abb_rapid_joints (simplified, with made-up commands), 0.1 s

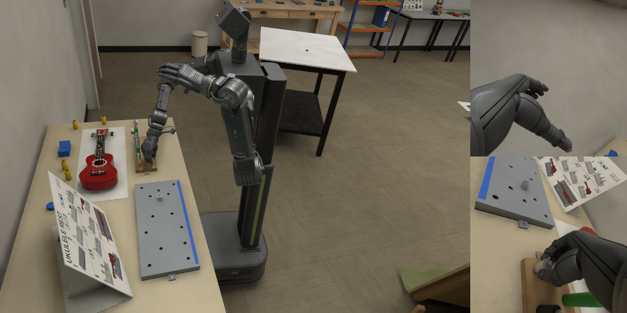R joints 66 27 -104 102 41 -39 36, 428 34 875, 0 0 -100, 50 87 0, 13, tips 13 28 104, 20 53 105, 5 52 105, -8 34 52, -17 33 47. L joints -1 63 74 120 115 -74 19, 312 383 1432, 56 -64 -53, -66 4 -75, 81, tips 13 10 103, 18 -89 104, 3 -90 105, -11 -90 102, -24 -88 86. Torso joints 819. Base. Camera 307 1341 1844, -17 -79 -58, -99 14 9
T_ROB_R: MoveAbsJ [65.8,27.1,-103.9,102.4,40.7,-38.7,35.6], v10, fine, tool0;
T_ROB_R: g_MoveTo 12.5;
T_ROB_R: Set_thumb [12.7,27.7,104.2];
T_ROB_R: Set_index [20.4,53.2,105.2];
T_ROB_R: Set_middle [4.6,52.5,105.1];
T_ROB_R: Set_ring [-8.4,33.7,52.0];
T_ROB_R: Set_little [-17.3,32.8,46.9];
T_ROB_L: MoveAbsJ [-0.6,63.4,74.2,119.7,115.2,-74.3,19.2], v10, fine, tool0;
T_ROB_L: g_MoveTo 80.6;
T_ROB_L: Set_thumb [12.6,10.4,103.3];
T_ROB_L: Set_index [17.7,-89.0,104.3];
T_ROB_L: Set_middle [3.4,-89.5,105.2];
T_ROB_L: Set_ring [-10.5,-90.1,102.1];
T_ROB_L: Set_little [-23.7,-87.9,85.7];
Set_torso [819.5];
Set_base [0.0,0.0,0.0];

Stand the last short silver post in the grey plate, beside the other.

T_ROB_R: MoveAbsJ [69.0,25.5,-102.7,105.3,43.5,-42.6,36.7], v150, fine, tool0;
T_ROB_R: g_MoveTo 0.1;
T_ROB_R: Set_thumb [13.8,41.8,99.5];
T_ROB_R: Set_index [19.1,46.1,103.2];
T_ROB_R: Set_middle [4.5,45.6,102.5];
T_ROB_R: Set_ring [-8.4,33.8,50.4];
T_ROB_R: Set_little [-17.4,33.1,45.5];
T_ROB_L: MoveAbsJ [-0.6,63.1,74.2,119.8,115.2,-74.4,19.1], v20, fine, tool0;
Set_torso [821.0];
